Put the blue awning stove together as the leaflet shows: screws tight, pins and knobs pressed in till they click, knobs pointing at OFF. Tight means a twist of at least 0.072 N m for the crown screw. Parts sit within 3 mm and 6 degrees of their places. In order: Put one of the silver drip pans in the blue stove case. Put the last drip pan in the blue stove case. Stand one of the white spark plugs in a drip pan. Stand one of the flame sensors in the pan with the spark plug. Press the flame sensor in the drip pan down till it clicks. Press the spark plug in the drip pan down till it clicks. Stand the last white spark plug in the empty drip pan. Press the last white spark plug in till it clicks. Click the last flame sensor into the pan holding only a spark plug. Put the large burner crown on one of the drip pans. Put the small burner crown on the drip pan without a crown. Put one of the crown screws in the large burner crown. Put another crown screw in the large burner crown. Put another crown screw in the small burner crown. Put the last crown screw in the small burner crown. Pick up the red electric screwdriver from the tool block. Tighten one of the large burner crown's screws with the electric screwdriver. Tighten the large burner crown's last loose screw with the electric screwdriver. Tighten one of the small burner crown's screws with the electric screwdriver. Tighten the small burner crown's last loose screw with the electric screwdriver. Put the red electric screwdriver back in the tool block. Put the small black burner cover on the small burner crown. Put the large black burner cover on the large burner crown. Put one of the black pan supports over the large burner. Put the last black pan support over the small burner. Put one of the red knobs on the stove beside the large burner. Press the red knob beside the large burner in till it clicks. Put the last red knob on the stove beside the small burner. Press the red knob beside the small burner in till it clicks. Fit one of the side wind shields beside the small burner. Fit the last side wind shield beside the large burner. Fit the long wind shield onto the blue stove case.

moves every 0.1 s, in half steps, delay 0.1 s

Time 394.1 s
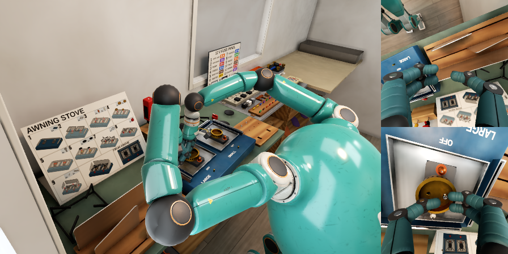C533 R502663443496599490463490407014t500485629i512515630m488516630e571590480 L483629392500600500409500458020t500519629i512482631m488482631e490599323

Rm500502502
Ri500502502
Ri500501502m500501502
R502490502t500498500i500503502m500503502
R506466506500498500500
R520452522500490500500i500501500m500500501
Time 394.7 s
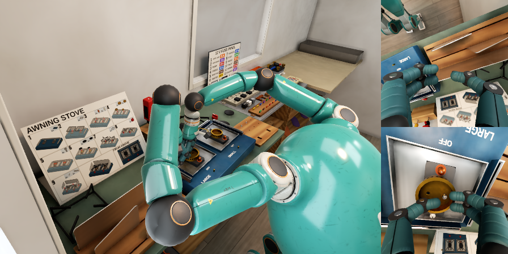C533 R502662443496599490464490407016t500484630i512517631m488517631e572590480 L483629392500600500409500458020t500519629i512482631m488482631e490599323

R542456548502480498500i500498499m500498499
R558472568502476498500
R564488578502474500500
R568498580502472498500m500499499
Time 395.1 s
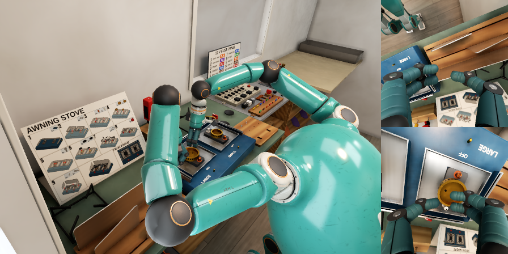C533 R510653453498600491476491403017t500483629i512517631m488517631e580584489 L483629392500600500409500458020t500519629i512482631m488482631e490599323

R568502580502472498500
R568502580504472498500
R568502580504474498500
R568500580502474498500
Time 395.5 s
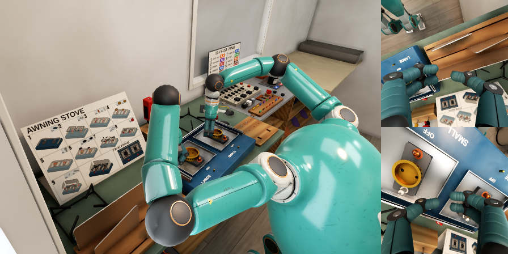C533 R526653473499600493499493400017t500483630i512516631m488517631e598583507 L483629392500600500409500458020t500519629i512482631m488482631e490599323

R568500580502472500500
R568502580502472500500
R568502578504472498500e572502532
R566502578504474498500e572504528
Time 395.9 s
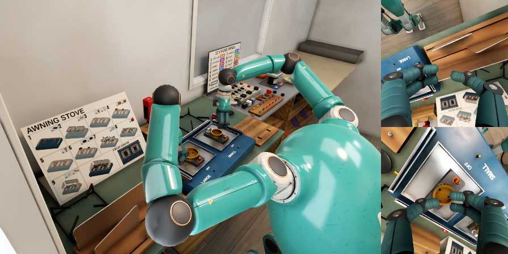C533 R539653489500600494518494402017t500483630i512516631m488517631e611584515 L483629392500600500409500458020t500519629i512482631m488482631e490599323

R566500580502474500500e574508526
R568504580502472498500
R568512578504472498500
R568524578504470500500
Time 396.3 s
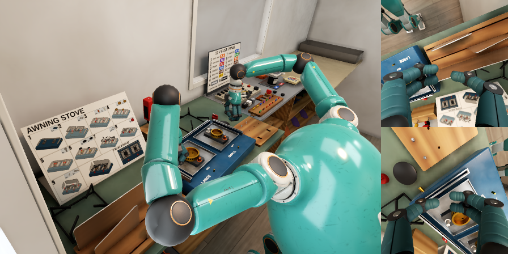C533 R553653506501600496537496407017t500483630i512516631m488517631e627586521 L483629392500600500409500458020t500519629i512482631m488482631e490599323

R564534574502470500500
R560546570502472500500
R556556568502472500500
R556562566504472500500e544526506
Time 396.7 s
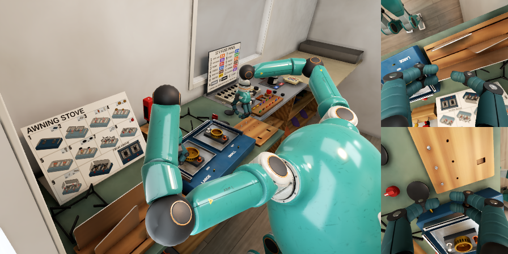C533 R567660523501600498557498418017t500483630i512516631m488517631e642592524 L483629392500600500409500458020t500519629i512482631m488482631e490599323

R554562564504474502500e544520502
R548554554502476502500
R536542542502482500500
R522526526502488500500
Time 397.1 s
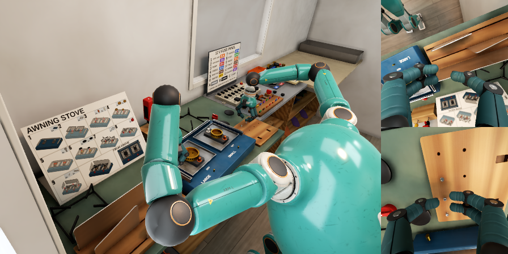C533 R578673537500600499572499431017t500483630i512516631m488517631e651597525 L483629392500600500409500458020t500519629i512482631m488482631e490599323

hold
hold
R500500498
hold
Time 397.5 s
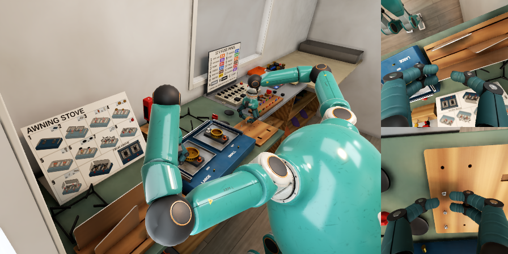C533 R581677540500600500576500435017t500483630i512516631m488517631e653599525 L483629392500600500409500458020t500519629i512482631m488482631e490599323

R500500500
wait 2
R500510500
R500520502
R500524502
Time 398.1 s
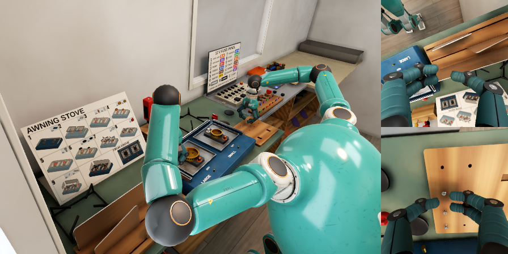C533 R581677540500600500576500434017t500483630i512516631m488517631e653599525 L483629392500600500409500458020t500519629i512482631m488482631e490599323

R500522502
R500512502
hold
R500500500
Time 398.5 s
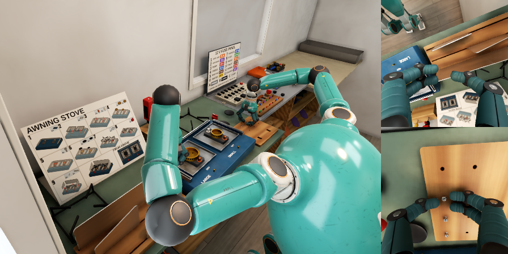C533 R581682540500600500575500434017t500483630i512516631m488517631e652601526 L483629392500600500409500458020t500519629i512482631m488482631e490599323

hold
hold
hold
R500502498
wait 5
Rt500505500i500495500m500495500
hold
Ri500495500m500495500
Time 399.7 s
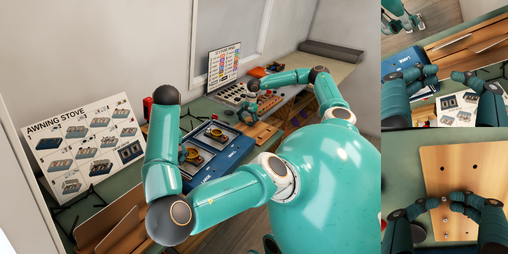C533 R581682540500600500576500434015t500483630i512515631m488516630e652601526 L483629392500600500409500458020t500519629i512482631m488482631e490599323

Rt500503500i500495500m500495500
Rt500503500i500495500m500495500
Rt500503500i500495500m500495500
Rt500499500i500499500m500495500
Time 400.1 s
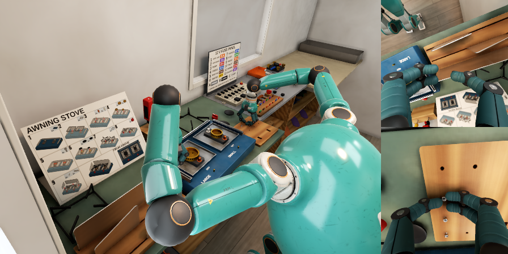C533 R581682540500600500576500434004t500488630i512509631m488510631e652601526 L483629392500600500409500458020t500519629i512482631m488482631e490599323

R500500500t500500499i500499499m500500499
hold
Rt500503499i500498499m500501500
Rt500502499
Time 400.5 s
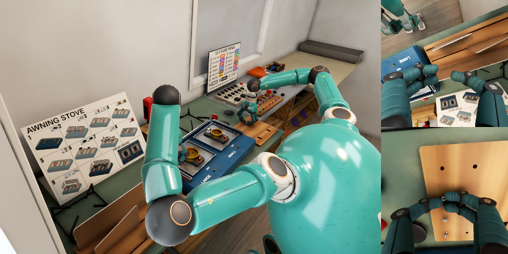C533 R581682540500600500576500434002t500488629i512508631m488507630e652601526 L483629392500600500409500458020t500519629i512482631m488482631e490599323

hold
hold
R500494500
R500488500t500501500
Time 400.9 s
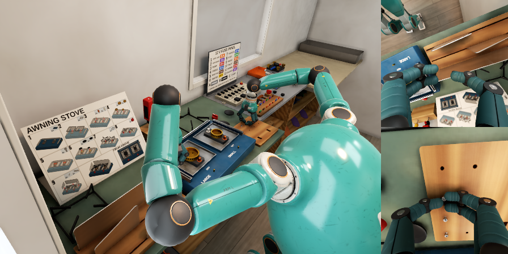C533 R581682540500600500576500434002t500489629i512508631m488507630e652601526 L483629392500600500409500458020t500519629i512482631m488482631e490599323

R500490500
hold
hold
hold
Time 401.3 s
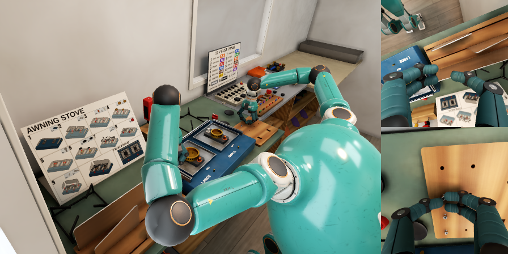C533 R581680540500600500576500434001t500489630i512508631m488507630e652600526 L483629392500600500409500458020t500519629i512482631m488482631e490599323

hold
R500492500
R498484498
R494478492500496500500
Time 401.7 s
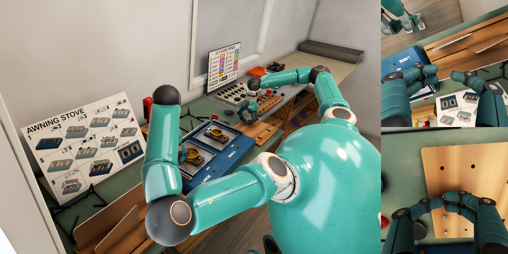C533 R581680540500600500576500434001t500489630i512508631m488507630e652600525 L483629392500600500409500458020t500519629i512482631m488482631e490599323

R488476484500492500500
R478470474500488498500
R468462464498482498500
R460454454498476498500
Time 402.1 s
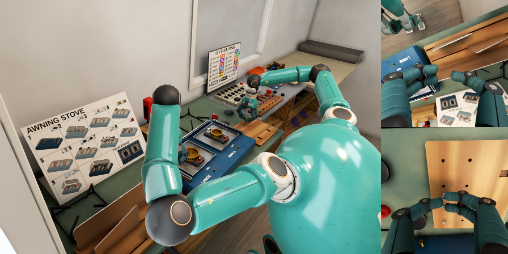C533 R578674537500600500579500439001t500489630i512508631m488507630e651598525 L483629392500600500409500458020t500519629i512482631m488482631e490599323

R458450448498474498500e464474496
R456448446498474498500
R454450444498472498500
R452456442498472498500
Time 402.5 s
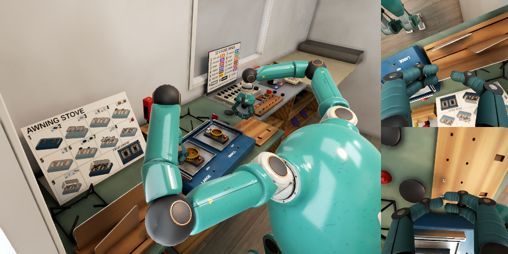C533 R570663526502600499589498455001t500489630i512508631m488507630e644593524 L483629392500600500409500458020t500519629i512482631m488482631e490599323

R448462440500472498500
R448472436500472498500
R446480434500472498500e438482486
R444488434500472498500e436482482
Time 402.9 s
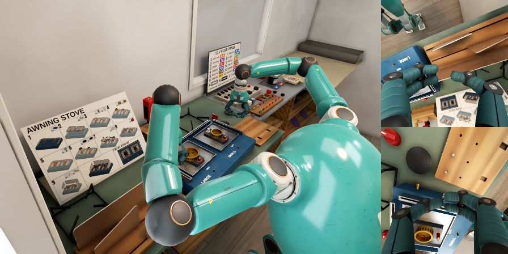C533 R559655512504600500597496476001t500489630i512508631m488507630e632590523 L483629392500600500409500458020t500519629i512482631m488482631e490599323

R444494432498472500500
R444500432500472498500
R444500432500474498500
R444500432500474500500
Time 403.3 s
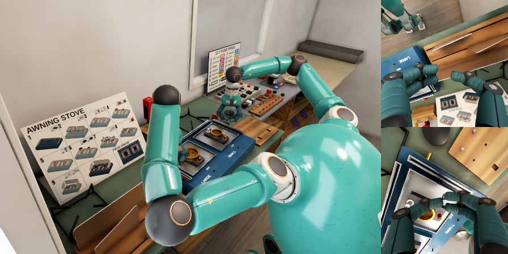C533 R546653495506600501600494500001t500489630i512508631m488507630e612587517 L483629392500600500409500458020t500519629i512482631m488482631e490599323

R444500432500472500500
R444500432500472498500
R446500432500474498500e430500456
R446498432500472498500e434494450
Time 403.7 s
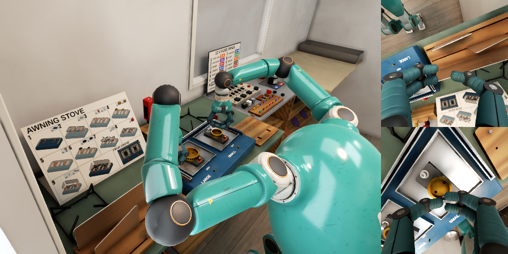C533 R535653482507600502598493518001t500489630i512508631m488507630e601588511 L483629392500600500409500458020t500519629i512482631m488482631e490599323

R444498432500472500500e432500446
R444500432502472500500
R444500432502472500500
R446502434500474498500
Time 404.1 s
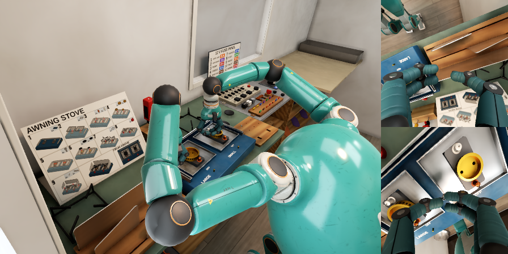C533 R524653467508600504592492538001t500489630i512508631m488507630e586588500 L483629392500600500409500458020t500519629i512482631m488482631e490599323

R450508438500476498500
R458514446500478500500
R464520454502480500500
R472524466502484500500
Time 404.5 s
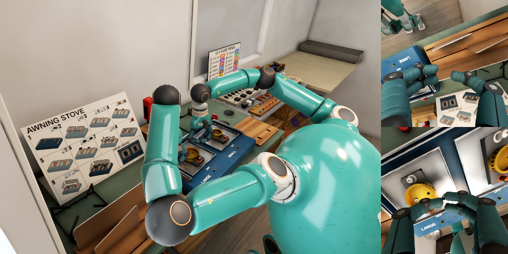C533 R513655453508600505583490554001t500489630i512508631m488507630e574592487 L483629392500600500409500458020t500519629i512482631m488482631e490599323

R480522476500486500500
R490512488
hold
hold
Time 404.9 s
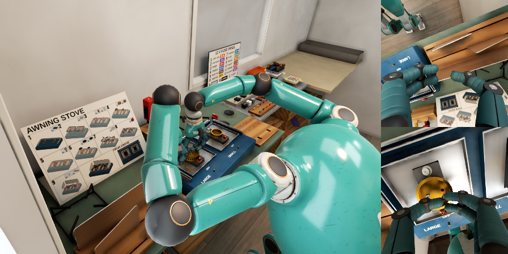C533 R509659447508599506577490562001t500489630i512508631m488507630e570595480 L483629392500600500409500458020t500519629i512482631m488482631e490599323

hold
hold
hold
hold
R494508502
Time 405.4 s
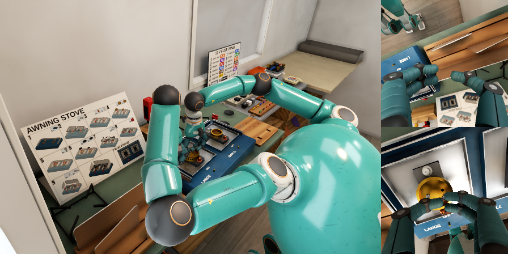C533 R509659447508599506578490562001t500489630i512508631m488507630e570595480 L483629392500600500409500458020t500519629i512482631m488482631e490599323

R490516504502500500500
R494514502
R498504500
hold
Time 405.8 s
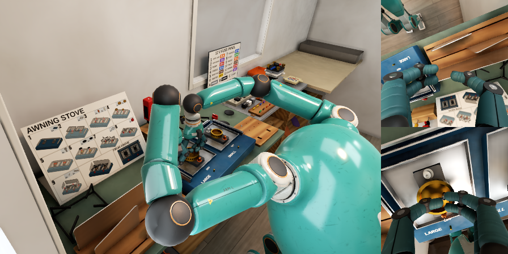C533 R507662448508599507578489562001t500489630i512508631m488507630e569597479 L483629392500600500409500458020t500519629i512482631m488482631e490599323

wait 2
R500504500
R500506500
R500508500
R500506498
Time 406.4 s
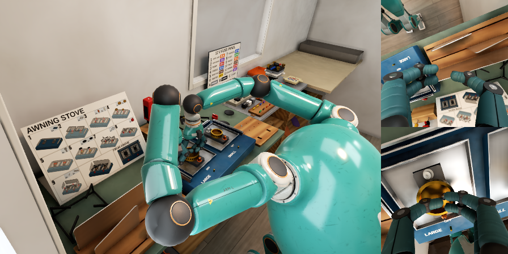C533 R507662448508599507578489562001t500489630i512508631m488507630e569597479 L483629392500600500409500458020t500519629i512482631m488482631e490599323

R500504498
hold
hold
hold
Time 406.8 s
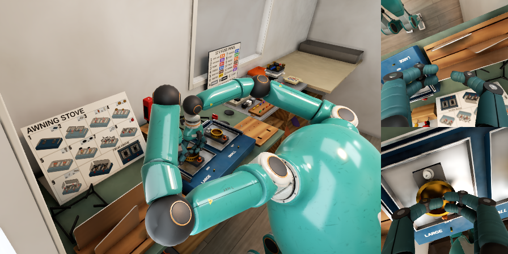C533 R507663447508599507578489562001t500489630i512508631m488507630e569597479 L483629392500600500409500458020t500519629i512482631m488482631e490599323

hold
R500500502
hold
hold
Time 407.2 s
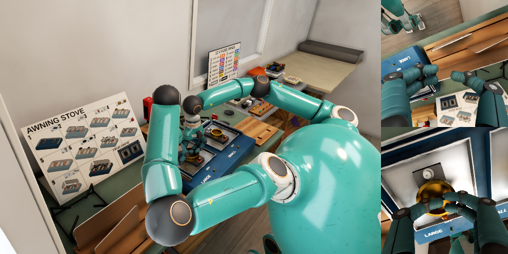C533 R507663447508599507578489562001t500489630i512508631m488507630e569597479 L483629392500600500409500458020t500519629i512482631m488482631e490599323

R500498500
hold
hold
hold
Ri500499500
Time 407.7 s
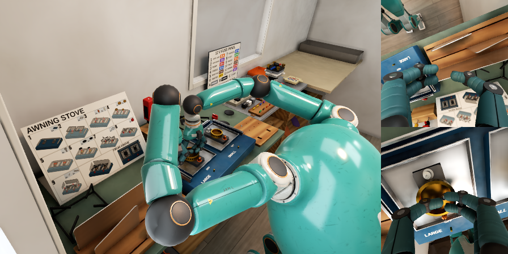C533 R507663448508599507578489562001t500489630i512508631m488507630e569597479 L483629392500600500409500458020t500519629i512482631m488482631e490599323

Rt500500499i500499500
Rt500498500i500502500m500502500
Rt500497500i500503500m500503500
Rt500496500i500505500m500505500
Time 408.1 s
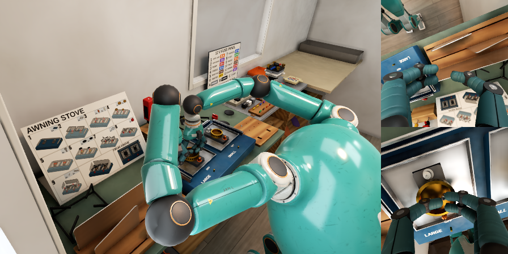C533 R507663448508599507578489562003t500488629i512508631m488508630e569597479 L483629392500600500409500458020t500519629i512482631m488482631e490599323

Ri500506500m500506500
Ri500504500
Ri500503500m500505501
Ri500502500m500504501
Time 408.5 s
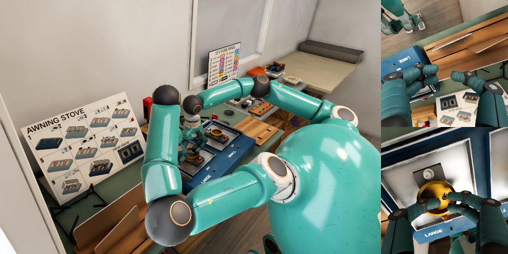C533 R507662448508599507578489562011t500485629i512513630m488512630e569597479 L483629392500600500409500458020t500519629i512482631m488482631e490599323

Rm500504501
hold
hold
R500502500
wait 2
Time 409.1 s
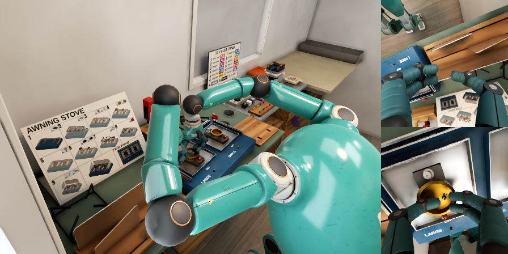C533 R507662448508599507578489562014t500484629i512515630m488515630e569597479 L483629392500600500409500458020t500519629i512482631m488482631e490599323

R504476506t500498500i500501500m500503502
R512454516498498500500
R534452540m500501500
R556466564498496502500m500499499
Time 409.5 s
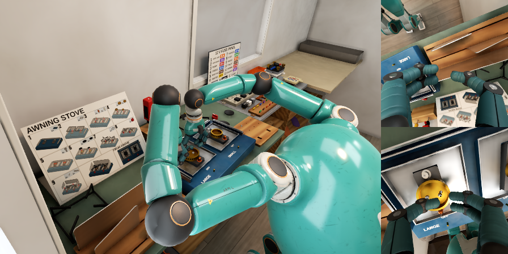C533 R509656450508599506577490563016t500483629i512515630m488518631e570595481 L483629392500600500409500458020t500519629i512482631m488482631e490599323

R568484578498494502500
R570496582498496500500
R570500582498496500500e576490576
R570502582498494500500e582492570
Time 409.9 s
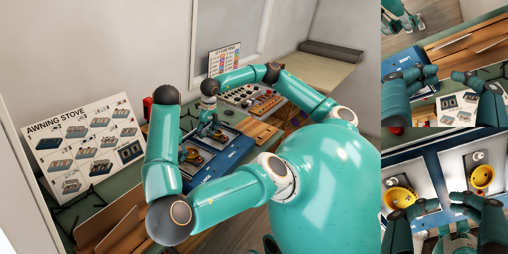C533 R523653468506600506575492565017t500483629i512516630m488517631e584590499 L483629392500600500409500458020t500519629i512482631m488482631e490599323

R572500584498494502500
R572502586498496500500
R570500586498496500500
R570502584498496500500
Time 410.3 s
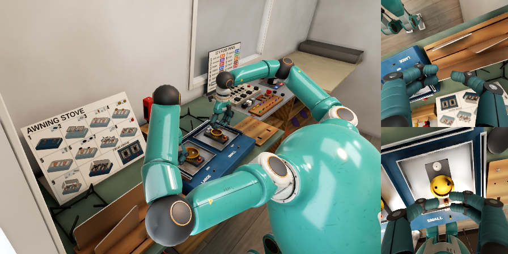C533 R539653486504600504573494568017t500483629i512516630m488517631e603590514 L483629392500600500409500458020t500519629i512482631m488482631e490599323

R572506582498496502500
R570512582498494502500e590508530
R568524580498494500500
R566538578498496500500
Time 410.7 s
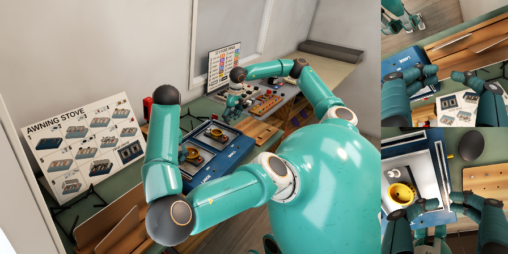C533 R554655505502600503570497571017t500483629i512516630m488517631e623592522 L483629392500600500409500458020t500519629i512482631m488482631e490599323

R562552574498496502500
R558560570498494502500
R556564566
R554562564500496500500e550524504
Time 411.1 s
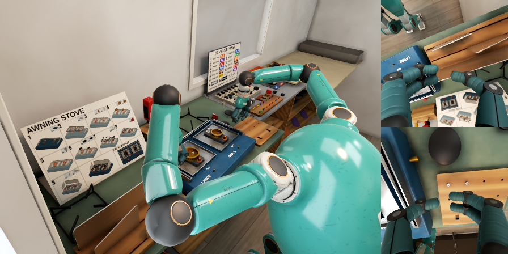C533 R567666521501600501567499574017t500483629i512516630m488517631e640598526 L483629392500600500409500458020t500519629i512482631m488482631e490599323

R544550552500496500500e540512500
R532538538500498502500
R516520518
hold
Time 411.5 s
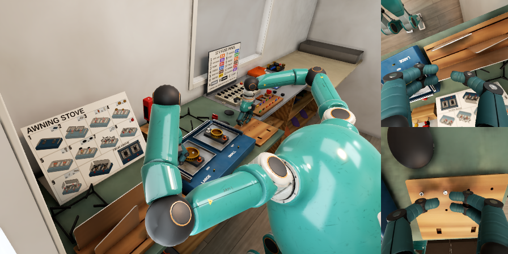C533 R575677531500600500566500575017t500483629i512516630m488517631e649602526 L483629392500600500409500458020t500519629i512482631m488482631e490599323

R500500500
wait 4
R498510500
R498520500
R500524500
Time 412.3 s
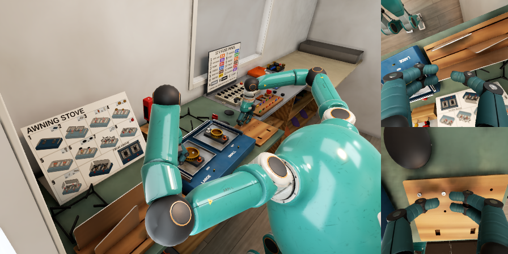C533 R575677531500600500566500575017t500483629i512516630m488517631e649603527 L483629392500600500409500458020t500519629i512482631m488482631e490599323

R500522500500498500500
R498512500
hold
R500500500
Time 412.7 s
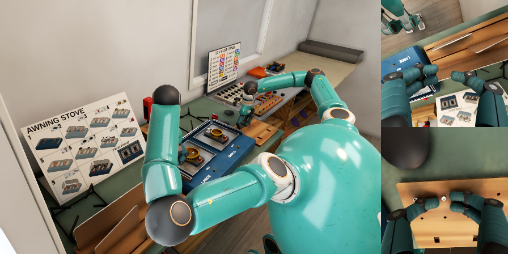C533 R575682531500600500565500576017t500483629i512516630m488517631e648605527 L483629392500600500409500458020t500519629i512482631m488482631e490599323

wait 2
Rt500505500i500495500m500495500
hold
Ri500495500m500495500
Rt500504500i500495500m500495500
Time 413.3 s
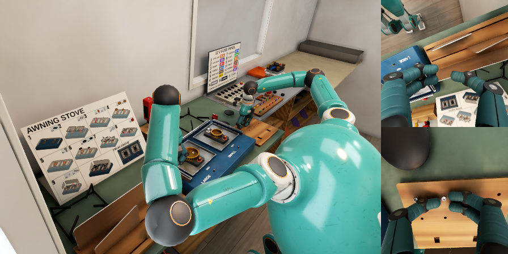C533 R575682531500600500565500576010t500486629i512513631m488514631e648605527 L483629392500600500409500458020t500519629i512482631m488482631e490599323

Rt500503500i500495500m500495500
Rt500503500i500495500m500495500
Rt500499500i500500499m500495500
Rt500500499i500499499m500500499
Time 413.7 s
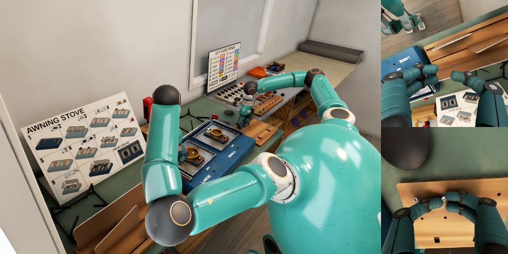C533 R575682531500600500565500576002t500489630i512508631m488508631e648605527 L483629392500600500409500458020t500519629i512482631m488482631e490599323

hold
Rt500502499i500498500m500501500
hold
hold
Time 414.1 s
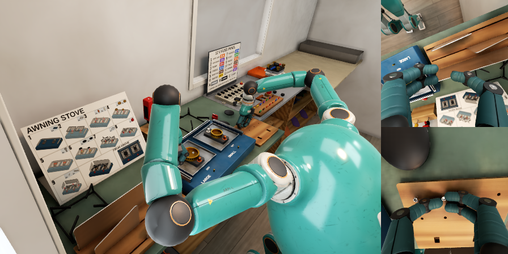C533 R575682531500600500565500576002t500489629i512508631m488507630e648605527 L483629392500600500409500458020t500519629i512482631m488482631e490599323

R500494500i500498499
R500488500
R500490500
hold
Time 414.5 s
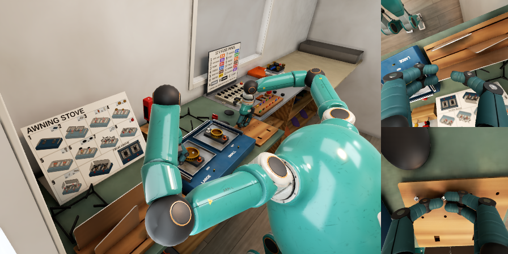C533 R575680531500600500565500576001t500489629i512508631m488507630e649604527 L483629392500600500409500458020t500519629i512482631m488482631e490599323

hold
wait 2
R500500502
R500500504
hold
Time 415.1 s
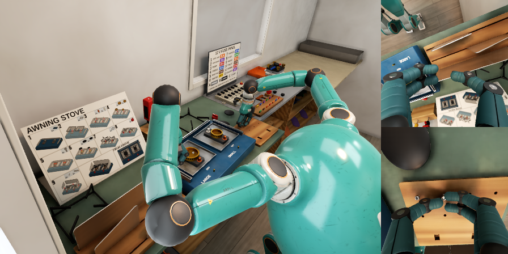C533 R575680531500600500565500576001t500489629i512508631m488507630e649604527 L483629392500600500409500458020t500519629i512482631m488482631e490599323

hold
hold
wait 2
R500492500
R498484500
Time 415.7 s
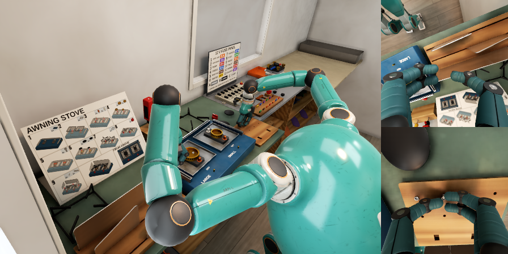C533 R575680532500600500565500576001t500489629i512508631m488507630e649604527 L483629392500600500409500458020t500519629i512482631m488482631e490599323

R494480494500502500500
R490476488
R480470476498502500500
R472464466496504500500
